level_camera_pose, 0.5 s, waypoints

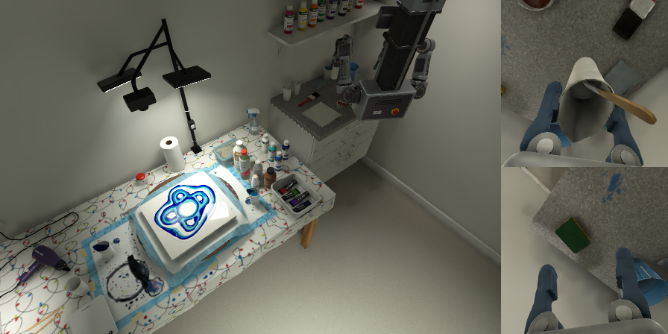R 910 1119 1865, 0 100 0, -100 0 -6, 72. L 596 1119 1893, 0 100 -1, -84 1 54, 53. Base. Camera 1452, -2 76 65, 100 3 0
R727780716500600500400500494072 L649780723500600499416501554053 B500500500

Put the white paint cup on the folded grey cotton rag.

L629801751500600500401500510049
